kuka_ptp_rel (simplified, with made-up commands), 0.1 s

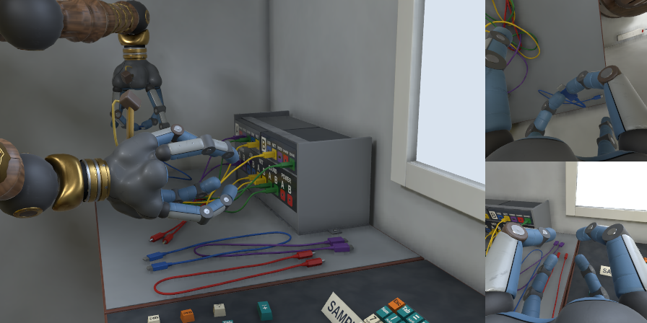R joints 81 87 -137 132 -58 -53 -99, 640 -303 1011, 96 25 -9, 12 -70 -71, 55, tips 0 -37 179, 37 0 179, 0 37 178, -37 0 179. L joints -55 82 91 121 -83 -93 -38, 574 277 989, -1 0 -100, -89 -46 1, 10, tips 0 14 162, 116 0 177, 0 -15 162, -127 0 173. Torso joints 342. Base. Camera 460 -1056 1209, 27 93 -23, 96 -29 -3

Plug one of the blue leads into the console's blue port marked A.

R: PTP_REL {A1 -0.29, A2 -0.11, A3 -0.24, A4 0.46, A5 0.04, A6 -0.19, A7 -0.54}
R: GRIP(54.9)
L: PTP_REL {A1 -0.89, A2 0.35, A3 0.21, A4 -0.44, A5 -0.03, A6 0.80, A7 8.95}
L: GRIP(0.0)
